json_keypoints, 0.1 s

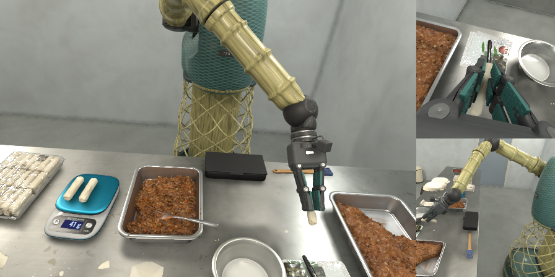R 933 180 130, 72 10 -68, 2 -99 -12, 13. Camera 1411 -107 598, -84 4 -54, 0 100 8
{"arm": {"points": [846.0, 167.5, 212.2, 932.2, 196.1, 132.0, 933.0, 163.7, 128.0]}}

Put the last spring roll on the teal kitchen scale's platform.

{"arm": {"points": [837.5, 116.9, 217.2, 923.4, 143.5, 136.3, 924.2, 112.4, 132.9]}}
